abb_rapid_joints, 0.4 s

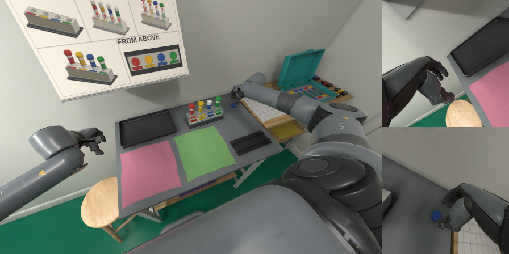R joints 32 72 -46 75 60 -40 33, 637 -546 856, 0 -1 -100, 96 -26 0, 43, tips 16 17 123, 26 76 125, 6 76 124, -13 40 66. L joints 29 74 -49 129 33 -66 69, 533 218 920, 0 0 -100, -100 -1 0, 48, tips 17 -15 124, 26 -79 125, 6 -79 124, -13 -40 67. Torso joints 661. Base. Head -22 51. Camera 121 -29 1410, 58 -24 -78, -37 -93 0
T_ROB_R: MoveAbsJ [31.9,72.4,-45.9,74.9,60.4,-39.6,33.1], vmax, fine, tool0;
T_ROB_R: g_MoveTo 42.5;
T_ROB_R: Set_thumb [16.4,17.1,123.2];
T_ROB_R: Set_index [26.2,76.1,124.6];
T_ROB_R: Set_middle [5.6,76.1,124.5];
T_ROB_R: Set_ring [-13.1,39.9,66.3];
T_ROB_L: MoveAbsJ [29.3,73.8,-48.7,128.9,33.5,-65.9,68.7], vmax, fine, tool0;
T_ROB_L: g_MoveTo 47.7;
T_ROB_L: Set_thumb [17.0,-14.7,123.5];
T_ROB_L: Set_index [26.5,-79.0,124.7];
T_ROB_L: Set_middle [5.6,-78.9,124.4];
T_ROB_L: Set_ring [-13.1,-40.2,67.0];
Set_torso [661.3];
Set_base [0.0,0.0,0.0];
Set_head [-22.0,51.1];

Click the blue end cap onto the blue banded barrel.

T_ROB_R: MoveAbsJ [31.7,72.0,-46.1,74.5,59.7,-39.2,33.5], vmax, fine, tool0;
T_ROB_R: g_MoveTo 43.0;
T_ROB_R: Set_thumb [16.5,16.4,123.2];
T_ROB_R: Set_index [26.5,77.0,124.6];
T_ROB_R: Set_middle [5.6,76.6,124.4];
T_ROB_R: Set_ring [-13.3,40.0,65.6];
T_ROB_L: g_MoveTo 48.5;
T_ROB_L: Set_thumb [17.1,-13.9,123.5];
T_ROB_L: Set_index [26.4,-78.7,124.7];
T_ROB_L: Set_middle [5.6,-78.4,124.4];
T_ROB_L: Set_ring [-13.1,-40.2,67.1];
